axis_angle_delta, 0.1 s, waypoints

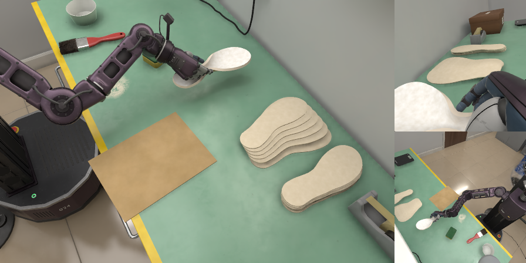R 618 -383 86, 79 4 -62, 6 -100 0, 21, tips 13 16 104, 13 62 105, 5 37 56, -8 35 49, -18 34 45. Camera 270 -912 729, 28 46 -84, 86 -50 2

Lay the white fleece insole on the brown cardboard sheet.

position: -7.1 -3.9 0.6; rotation: 0.22 -0.96 -0.19 1.5; gripper: 0.5; thumb: 0.0 0.3 0.0; index: 0.1 -0.3 0.0; middle: 0.0 0.0 0.1; ring: 0.0 -0.1 0.1; little: 0.0 0.0 0.0
